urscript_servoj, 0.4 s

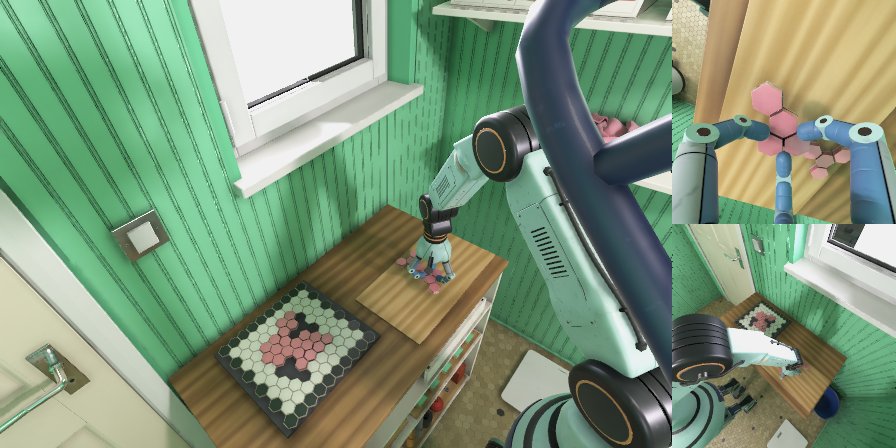R joints 27 39 103 6 31 -27, 421 -232 52, -1 0 -100, 100 -9 -1, 33, tips 0 -26 133, 22 12 133, -21 12 133. Torso joints 283. Base. Camera 79 403 872, 57 -50 -65, -71 -69 -9
servoj([0.4773, 0.6886, 1.8062, 0.1058, 0.5432, -0.4737])
rq_move(195)
set_thumb([0.000, -0.026, 0.133])
set_index([0.022, 0.012, 0.133])
set_middle([-0.021, 0.012, 0.133])
set_torso([0.283])
set_base([0.000, 0.000, 0.0000])

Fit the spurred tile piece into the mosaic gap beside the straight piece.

servoj([0.2746, 0.6580, 1.8569, 0.0657, 0.5100, -0.4888])
rq_move(222)
set_thumb([0.000, -0.023, 0.131])
set_index([0.018, 0.010, 0.131])
set_middle([-0.016, 0.009, 0.130])
